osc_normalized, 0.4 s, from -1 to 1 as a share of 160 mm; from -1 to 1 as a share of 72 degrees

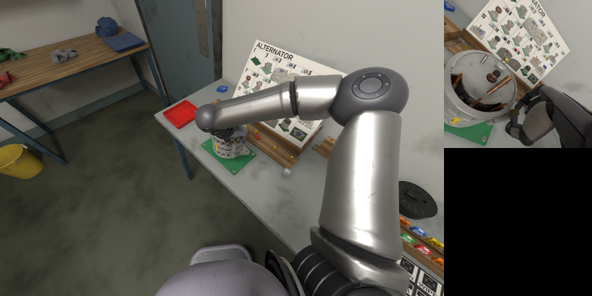R 469 -90 155, 1 -1 -100, 39 -92 1, 3, tips 15 27 90, 16 49 91, 6 38 53, -9 36 47. Base. Head -6 54. Camera 123 -9 613, 58 -6 -81, -10 -100 0

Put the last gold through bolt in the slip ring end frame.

[0.000, 0.007, -0.002, 0.002, 0.000, -0.308, 1.00, 0.000, 0.000, 0.000, 0.000, 0.000, 0.000, 0.000, 0.000, 0.000, 0.000, 0.000, 0.000, 0.000, 0.000, 0.000, 0.000, 0.000]
